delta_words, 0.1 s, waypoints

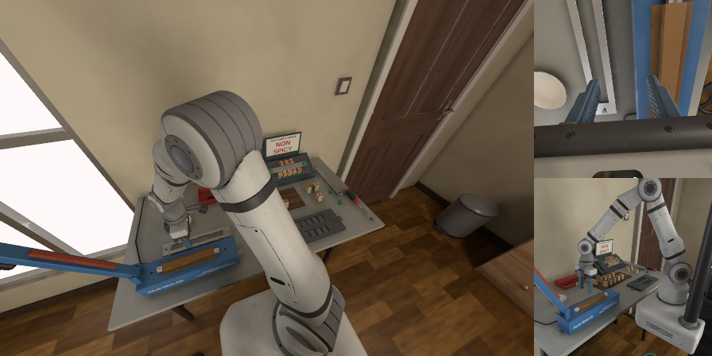R -289 603 337, -1 100 0, 34 0 -94, 54. Base. Camera 724, 0 67 74, 100 0 0

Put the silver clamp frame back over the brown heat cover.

R left 8 down 14 away 52 tipaway 0 open 12 B501500500
